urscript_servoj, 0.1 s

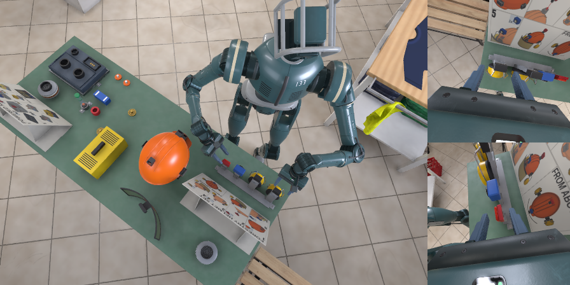R joints -5 35 -3 124 -113 78 -43, 371 -173 144, 27 64 -72, 92 -38 0, 45. L joints 52 31 -50 112 -128 100 35, 477 114 227, 30 -14 -94, -40 -92 1, 60. Torso joints 464. Base. Camera 836 -188 1466, -37 -3 -93, -22 97 5
servoj([-0.0906, 0.6080, -0.0599, 2.1619, -1.9698, 1.3624, -0.7433]) # right
rq_move(152) # right
servoj([0.9009, 0.5458, -0.8650, 1.9468, -2.2357, 1.7524, 0.6170]) # left
rq_move(116) # left
set_torso([0.464])
set_base([0.000, 0.000, 0.0000])

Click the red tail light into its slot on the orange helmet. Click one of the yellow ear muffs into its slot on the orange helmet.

servoj([-0.0949, 0.6040, -0.0663, 2.1553, -1.9771, 1.3536, -0.7508]) # right
servoj([0.8905, 0.5484, -0.8689, 1.9483, -2.2436, 1.7401, 0.6156]) # left
set_base([0.000, 0.000, -0.0001])
